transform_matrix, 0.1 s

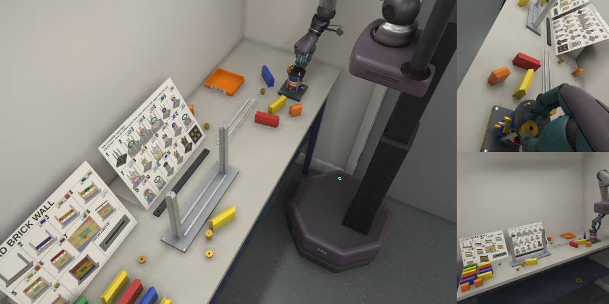R 383 -126 152, 0 0 -100, 27 96 0, 17, tips 16 32 124, 24 63 125, 6 64 125, -9 40 58, -21 40 53. Base. Camera -60 1315 1258, 33 -56 -76, -86 -51 0
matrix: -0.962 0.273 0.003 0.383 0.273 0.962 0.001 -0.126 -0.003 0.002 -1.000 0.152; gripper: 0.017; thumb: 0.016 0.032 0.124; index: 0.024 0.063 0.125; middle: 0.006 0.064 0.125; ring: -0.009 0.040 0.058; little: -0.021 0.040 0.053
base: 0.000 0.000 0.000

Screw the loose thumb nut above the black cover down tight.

matrix: -0.677 0.736 0.002 0.383 0.736 0.677 0.000 -0.125 -0.002 0.001 -1.000 0.153; gripper: 0.002; thumb: 0.016 0.045 0.120; index: 0.023 0.056 0.123; middle: 0.006 0.059 0.122; ring: -0.009 0.041 0.057; little: -0.021 0.041 0.052
